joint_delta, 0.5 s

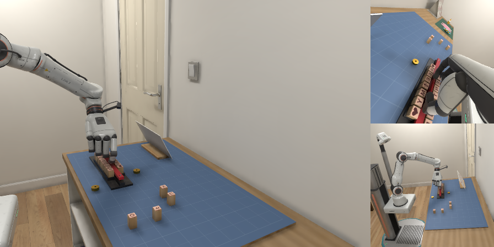R joints -37 17 103 -64 101 99, 507 167 48, -1 -4 -100, 11 -99 4, 30, tips 23 31 154, 23 101 157, 9 64 89, -15 61 79, -31 59 72. Torso joints 359. Base. Camera 344 -891 489, 41 87 -26, 91 -42 3

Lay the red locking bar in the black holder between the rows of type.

R499481478479548455505t497497508i499503507m500499509r500497508l501497506 B500500500
